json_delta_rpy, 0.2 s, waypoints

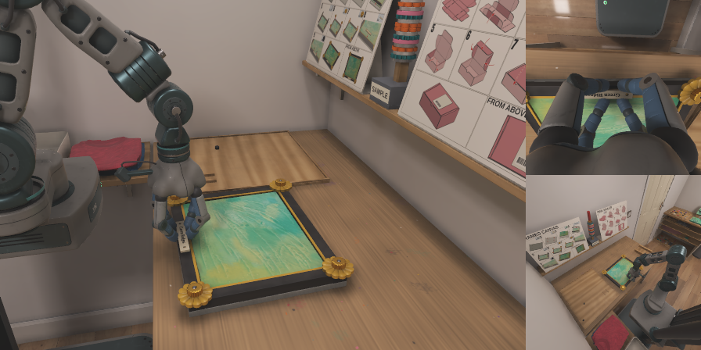R 349 -108 49, 0 0 -100, 68 73 0, 26, tips 0 -23 157, 23 0 157, 0 22 157, -23 0 157. Base. Camera 341 -844 520, 21 87 -44, 97 -23 1

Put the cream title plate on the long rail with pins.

{"arm": {"position": {"x": -0.5, "y": -2.2, "z": -0.1}, "grip": 0.07, "thumb": {"thumb_x": 0.0, "thumb_y": 7.2, "thumb_z": -3.1}, "index": {"index_x": -11.1, "index_y": 1.0, "index_z": -4.8}, "middle": {"middle_x": 0.0, "middle_y": -11.7, "middle_z": -5.2}, "ring": {"ring_x": 10.7, "ring_y": 1.0, "ring_z": -4.8}}}
